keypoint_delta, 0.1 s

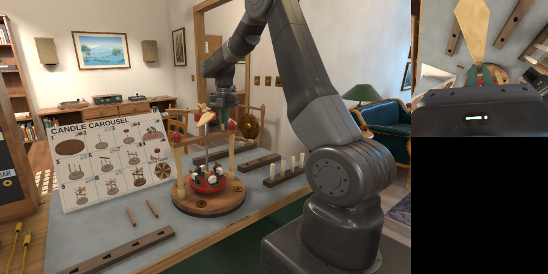R 70 234 915, -2 100 -4, 90 0 -44, 12. Base. Camera 1319, -1 31 95, 100 4 0

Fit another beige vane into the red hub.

R495474466512500501483500500 B500500500
